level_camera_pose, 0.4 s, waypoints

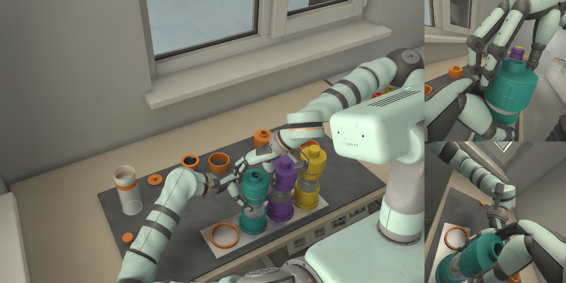R 90 691 660, -1 100 1, -98 -1 18, 72, tips 13 -3 105, 18 82 106, 3 82 105. L 88 763 662, 75 56 -34, -41 0 -91, 52, tips 13 -6 105, 18 -71 105, 3 -71 105. Base. Camera 886, -2 65 76, 100 3 0
R522673415499600501402499518072t500500500i500500500m500500500 L522691416575556466459500409052t500500500i500500500m500500500 B500500500

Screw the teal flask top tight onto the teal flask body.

R522673415500600500402500518063t500501500i500495500m500492500 L522691415575556466459500409038t501484499i499510499m500507499
